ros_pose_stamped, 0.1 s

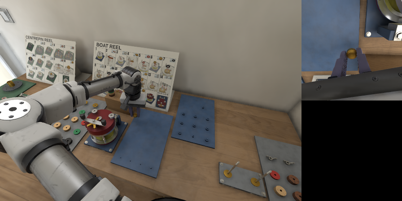R 681 248 64, 0 0 -100, -21 98 0, 23. Base. Head 18 43. Camera 249 26 603, 70 23 -68, 31 -95 0
pose: {position: {x: 0.6807, y: 0.2478, z: 0.0644}, orientation: {x: -0.107, y: 0.994, z: 0.000, w: 0.001}}
gripper: {position: 0.0227}
base: {forward: 0.0000, left: 0.0000, turn_left: 0.000}
head: {pan: 0.315, tilt: 0.749}

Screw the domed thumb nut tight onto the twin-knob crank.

pose: {position: {x: 0.6744, y: 0.2510, z: 0.0964}, orientation: {x: -0.232, y: 0.973, z: 0.001, w: 0.001}}
gripper: {position: 0.0001}
head: {pan: 0.313, tilt: 0.750}
